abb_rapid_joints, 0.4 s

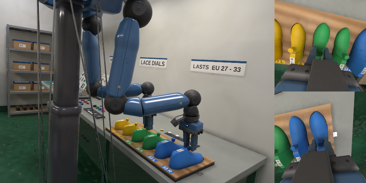R joints 33 -15 119 4 -97 -31, 331 -358 92, 14 -1 -99, -2 -100 1, 28. L joints -52 0 104 -5 -98 50, 329 -69 87, 13 -2 -99, -1 -100 2, 28. Torso joints 817. Base. Camera -353 -818 436, 61 78 -15, 80 -60 9
T_ROB_R: MoveAbsJ [32.6,-14.8,119.1,4.0,-97.0,-31.0], vmax, fine, tool0;
T_ROB_R: g_MoveTo 28.3;
T_ROB_L: MoveAbsJ [-52.0,0.2,103.6,-5.4,-98.1,50.2], vmax, fine, tool0;
T_ROB_L: g_MoveTo 28.2;
Set_torso [817.1];
Set_base [0.0,0.0,0.0];

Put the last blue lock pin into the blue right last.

T_ROB_R: MoveAbsJ [34.1,-12.7,123.4,4.3,-102.2,-32.1], vmax, fine, tool0;
T_ROB_R: g_MoveTo 82.1;
T_ROB_L: MoveAbsJ [-50.6,-0.3,110.8,-5.5,-103.5,48.3], vmax, fine, tool0;
T_ROB_L: g_MoveTo 82.0;
Set_base [0.1,0.0,0.0];
